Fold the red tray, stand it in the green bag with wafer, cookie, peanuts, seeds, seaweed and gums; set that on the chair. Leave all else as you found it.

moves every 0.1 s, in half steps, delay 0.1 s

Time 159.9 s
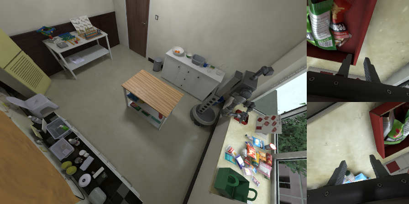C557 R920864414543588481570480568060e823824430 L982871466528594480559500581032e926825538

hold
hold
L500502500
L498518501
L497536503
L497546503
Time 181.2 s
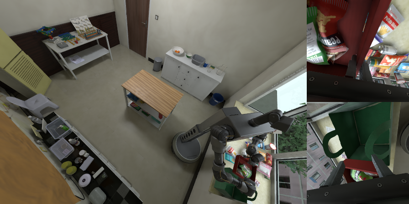C557 R773811213548587488430547554070e680759239 L832825264532594486557493582009e851770329

hold
hold
L498498499498500501500
hold
hold
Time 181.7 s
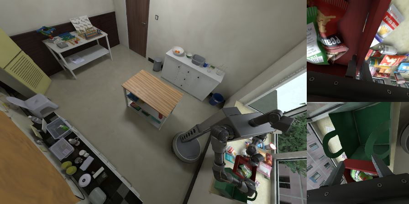C557 R773811213548587487430547554070e680759239 L832825264532594486557493582009e851770330

hold
hold
hold
hold
R502530501500502500500
R504562501
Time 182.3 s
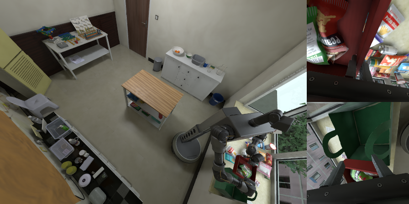C557 R774812213548587487430547554070e680760240 L832825264532594486557493582009e851770330

R504578501500504500500
R504574499
R502564501
R500550500498502499500
R498530501
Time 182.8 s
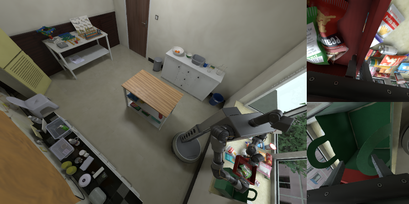C557 R774830213548587487431546555070e682764244 L832825264532594486557493582009e851770330

hold
hold
R500500500500500500460
R500500500500500500460
R500498500500500500460
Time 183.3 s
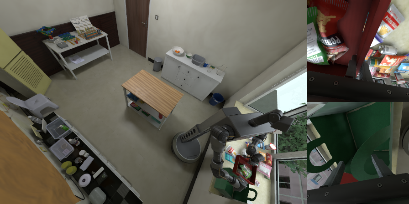C557 R774832213548587486431547556067e681765245 L832825264532594486557493582009e851770330

R500498500500500500460
R500500500500500500462
hold
hold
hold
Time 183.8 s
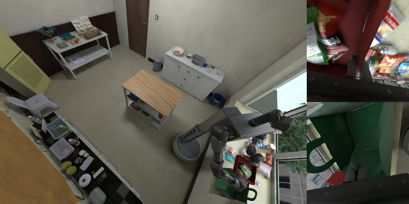C557 R774832213548587486431547556002e682765245 L832825264532594486557493582009e851770330

R497498503
R484488512
R469482521
R459482528 L496496501
R458488532
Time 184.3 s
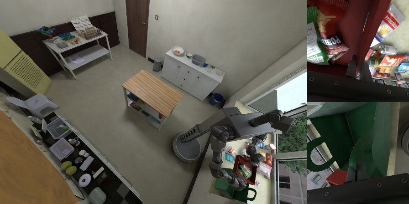C557 R772830215548587485431547555002e678766245 L832825264532594486557493582009e851770330

R456494531
R459500530
R474500520
R492500508
hold
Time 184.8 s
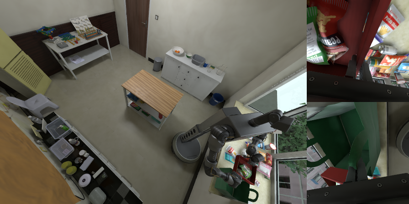C557 R761829223548587486431547555002e666770248 L832825264532594486557493582009e851770330

hold
hold
hold
hold
hold
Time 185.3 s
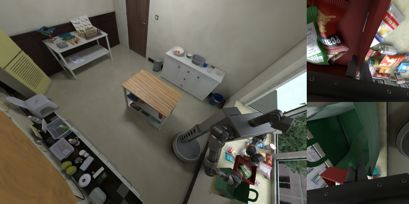C557 R762829223548587486431547556002e666770248 L832825264532594486557493582009e851770330

hold
hold
hold
hold
hold
hold
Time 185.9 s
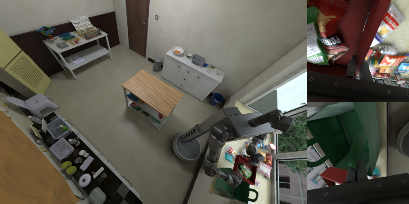C557 R762829223548587486431547556002e666770248 L832825264532594486557493582009e851770330

L478498467500500500500
L457500436
L446500417502502501500
L446500419502502501500
L447498421500502500500
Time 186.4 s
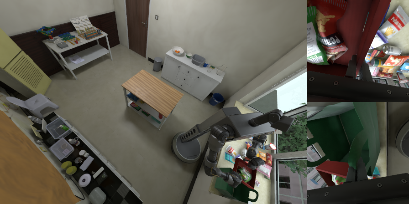C557 R762829223548587486431547555002e666770248 L825826253533594488557491582009e846773319

L447498421500502500500
L447500421500502500500
L447500421500502500500
L447504423500502500500
L448510425500502500500
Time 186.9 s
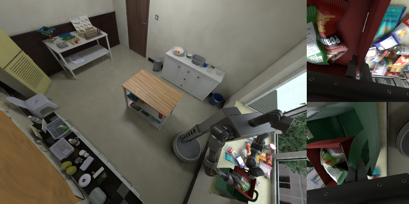C557 R762829223548587486431547555002e666770248 L812826233535593489558488581009e831777299

L459536445500500500500
L474564466500500500500
L487580486502502499500
L493580494503502497500
L495568495503500497500
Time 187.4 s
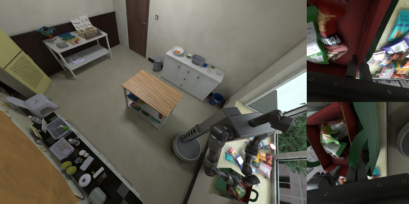C557 R762829223548587486431547556002e666770248 L803840219537593493558483580009e806782291

L495558495505500495500
L493550494508500494500
L493550494507500496500
L495558496
L499564498500502500500
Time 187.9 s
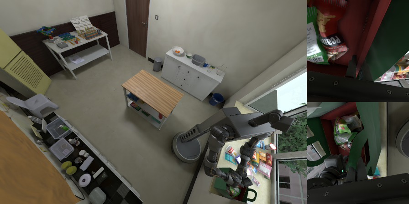C557 R762829223548587486431547556002e666770248 L801855218542591500557474578009e793781286

L498564499
L500558500
L500554506492500506500
L506548510487500511500
L508548515482500514500
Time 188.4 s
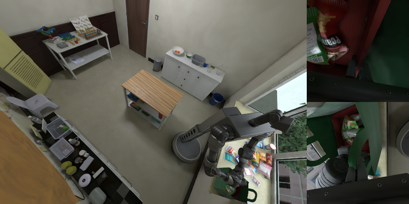C557 R762829223548587486431547556002e666770248 L801871218541591497557477578009e786779283

L512550516477500516500
L512556516476500518500
L511554513479500517500
L504534507487500511500
hold
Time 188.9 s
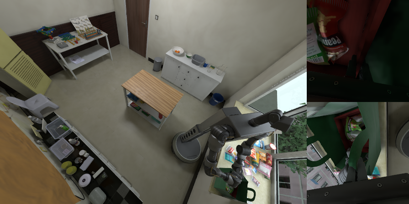C557 R762829223548587486431547556002e666770248 L804885222528594481559499581009e790783291

hold
hold
hold
hold
hold
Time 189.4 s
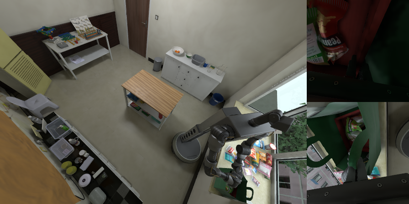C557 R762829223548587486431547556002e666770248 L804886222527594480559500581009e790783292

hold
hold
hold
hold
hold
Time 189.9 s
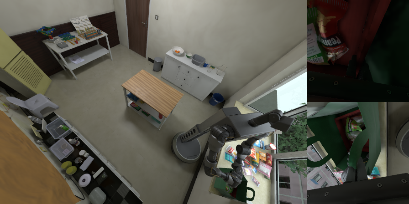C557 R762829223548587486431547556002e666770248 L804886222527594480559500581009e790783292

hold
L500500500501500498519
hold
hold
hold
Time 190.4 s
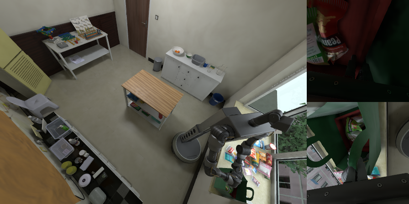C557 R762829223548587486431547556002e666770248 L804886222528594480559499581019e790783291

hold
hold
hold
L500486500
L500464500
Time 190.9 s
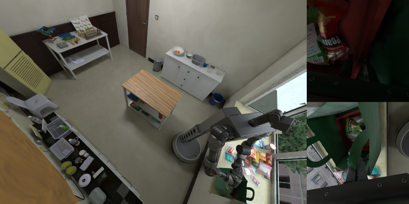C557 R762829223548587486431547556002e666770248 L804885222528594480559499581028e790783291

L502450501e520520549
L502444501e522516541
L494446492507500496500e511504507
L485450479516500488500e496486462
L479452471521500483500
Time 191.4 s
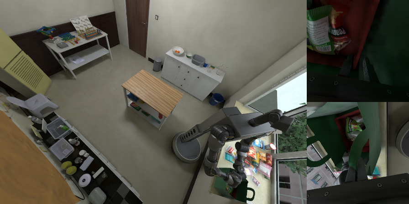C557 R762829223548587486431547555002e666770248 L803871221531594485559493580028e793786297

L479450469524500482500
L487428478518500486500
L497396489
L500378500
L501376504
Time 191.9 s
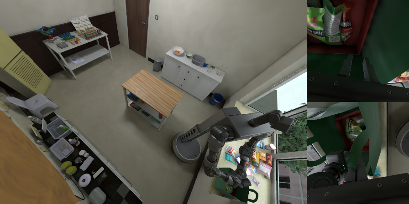C557 R761829223548587486431547556002e666770248 L800850216540592496558479579028e798781288

L500386500500508500500
L501398496502520499500
L500422492502536499500
L502438486501552496500
L501450480499562496500
